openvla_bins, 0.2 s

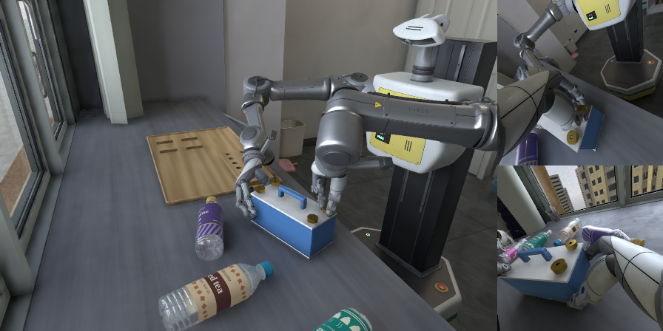R 49 107 889, 53 79 -31, -76 28 -58, 85, tips 10 0 134, 26 105 137, 8 98 136, -11 46 60. L 183 95 760, 1 90 43, -8 43 -90, 11, tips 16 -36 133, 26 -64 135, 3 -64 134, -11 -45 61. Base. Camera 521, 0 -90 -43

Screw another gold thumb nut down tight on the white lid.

128 128 128 128 128 128 172 128 128 127 128 128 128 128 128 128 128 128 128 128 128 128 129 160 143 0 128 128 128 128 128 128 128 128 128 128 126 127 128 128 128
